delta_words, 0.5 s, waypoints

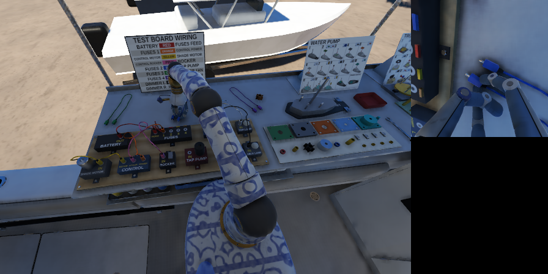R -148 630 581, -5 97 -24, 18 24 95, 19, tips 0 28 103, 11 2 144, -12 2 145. Base. Head -8 55. Camera 649, 0 82 58, 100 0 0

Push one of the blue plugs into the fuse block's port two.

R up 38 near 4 tipaway 2 ccw 8 close 4t500500498i479499489m521498489 B500500500 E500499
